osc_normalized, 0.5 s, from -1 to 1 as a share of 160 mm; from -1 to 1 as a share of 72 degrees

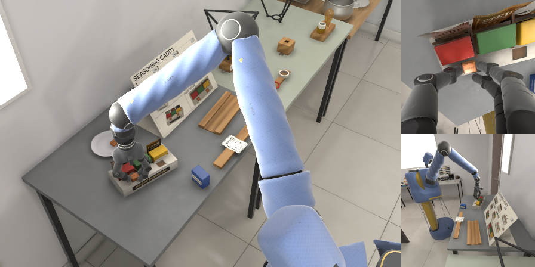R 640 -557 69, -3 -2 -100, -87 -49 3, 23, tips 0 -22 175, 15 27 178, -15 19 176. Base. Camera 217 375 1333, 12 -68 -72, -98 -18 0

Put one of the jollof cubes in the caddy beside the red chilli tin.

[-0.003, 0.003, -0.001, 0.000, 0.000, 0.000, 0.57, 0.000, -0.024, 0.009, 0.000, 0.000, 0.002, 0.000, 0.000, 0.000, 0.000, 0.000, 0.000]
